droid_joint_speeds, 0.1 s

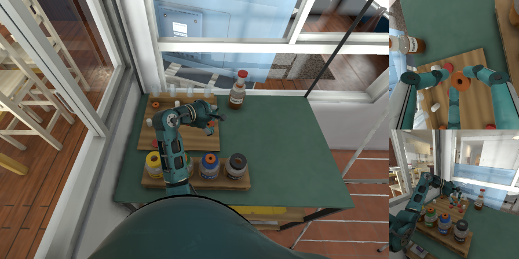R joints -4 17 112 -59 -82 -136, 533 -130 175, 28 -45 -85, -44 72 -53, 31, tips 0 -18 150, 23 13 152, -23 13 152. Torso joints 657. Base. Head -8 55. Camera 101 -10 761, 57 -8 -82, -14 -99 0

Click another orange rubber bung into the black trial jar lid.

[0.03, -0.22, 0.65, -0.30, -0.47, -0.26, 0.89, 0.000, 0.000, 0.000, 0.000, 0.000, 0.000, 0.000, 0.000, 0.000, 0.000, 0.000, 0.000, 0.00, 0.00, 0.00]
